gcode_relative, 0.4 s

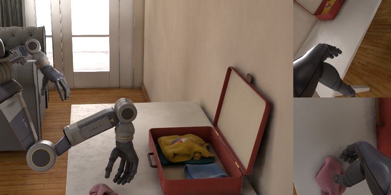R 421 -373 65, -55 -33 -76, 65 40 -64, 45, tips 15 17 124, 21 77 126, 4 77 125, -13 77 122, -28 80 110. L 360 312 123, 0 0 -100, -65 76 0, 96, tips 15 13 123, 21 -106 124, 4 -107 125, -13 -107 121, -28 -104 102. Base. Camera 7 -1665 858, 36 87 -35, 93 -37 2

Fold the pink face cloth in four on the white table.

T1 G91 G1 X-0.4 Y-0.7 Z-0.3 A-0.5 B0.6 C-1.0 S48.0
T1 M100 (thumb) 0.1 -2.2 0.0
T1 M100 (index) 0.0 2.2 0.0
T1 M100 (middle) 0.0 2.2 0.0
T1 M100 (ring) 0.0 2.2 0.0
T1 M100 (little) -0.1 2.2 0.0
